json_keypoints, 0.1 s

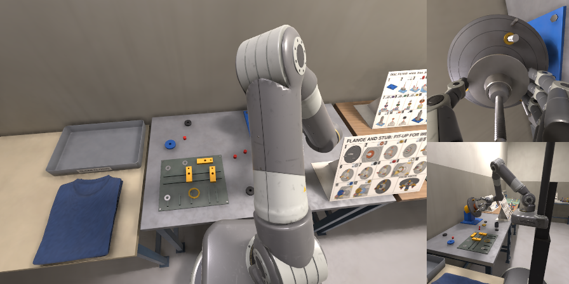R 644 -155 1085, 90 16 -42, -44 29 -85, 122, tips 0 -72 176, 30 67 178, 0 73 178, -30 65 178. Base. Head 0 54. Camera 15 156 1695, 59 0 -81, 0 -100 0
{"arm": {"points": [536.6, -173.7, 1135.3, 675.6, -175.5, 1145.5, 612.6, -134.7, 1025.1], "thumb": [0.0, -72.4, 175.7], "index": [30.3, 66.8, 177.7], "middle": [0.0, 72.8, 177.7], "ring": [-30.3, 65.5, 177.8]}, "base": [0.0, 0.0, 0.000], "head": [-0.001, 0.940]}

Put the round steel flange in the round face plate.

{"arm": {"points": [541.7, -172.5, 1135.0, 677.4, -172.5, 1139.3, 621.4, -135.9, 1031.3], "thumb": [0.0, -37.3, 175.2], "index": [30.3, 44.6, 178.1], "middle": [0.0, 48.9, 179.6], "ring": [-30.3, 43.3, 177.9]}}
